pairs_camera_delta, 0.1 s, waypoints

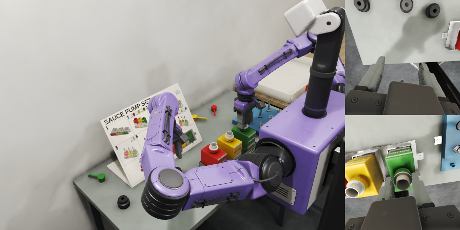R 309 36 1359, 7 84 54, 73 -41 54, 37. L -13 148 1073, 7 84 54, 87 -31 37, 68. Base. Camera 925, -7 -84 -54

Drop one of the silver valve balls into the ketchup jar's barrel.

R: position x=+1 y=-16 z=-9 rotation rx=+0.0 ry=-0.1 rz=-0.3 | L: position x=-1 y=+0 z=+0 rotation rx=+0.1 ry=-0.6 rz=-0.4 | base forward=+0 left=+0 turn_left=+0.0
